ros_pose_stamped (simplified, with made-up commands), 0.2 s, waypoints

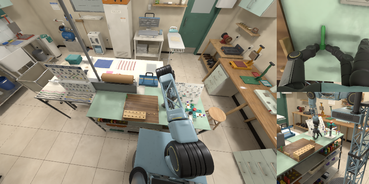R 657 -66 920, 0 2 -100, 7 -100 -2, 15, tips 0 -21 175, 30 116 165, 0 17 177, -30 118 163. Base. Camera 12 215 2091, 58 10 -81, 16 -99 0
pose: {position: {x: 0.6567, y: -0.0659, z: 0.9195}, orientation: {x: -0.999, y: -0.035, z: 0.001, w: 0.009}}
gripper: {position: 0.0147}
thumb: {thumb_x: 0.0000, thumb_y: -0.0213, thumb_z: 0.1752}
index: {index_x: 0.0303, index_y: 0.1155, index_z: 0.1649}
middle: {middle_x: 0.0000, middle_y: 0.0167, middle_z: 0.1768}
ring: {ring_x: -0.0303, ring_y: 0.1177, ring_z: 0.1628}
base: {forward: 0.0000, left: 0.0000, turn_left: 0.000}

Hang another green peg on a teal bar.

pose: {position: {x: 0.6570, y: -0.0668, z: 0.9314}, orientation: {x: -1.000, y: -0.030, z: 0.001, w: 0.009}}
gripper: {position: 0.0000}
thumb: {thumb_x: 0.0000, thumb_y: -0.0115, thumb_z: 0.1718}
index: {index_x: 0.0303, index_y: 0.1095, index_z: 0.1689}
middle: {middle_x: 0.0000, middle_y: 0.0032, middle_z: 0.1717}
ring: {ring_x: -0.0303, ring_y: 0.1097, ring_z: 0.1688}
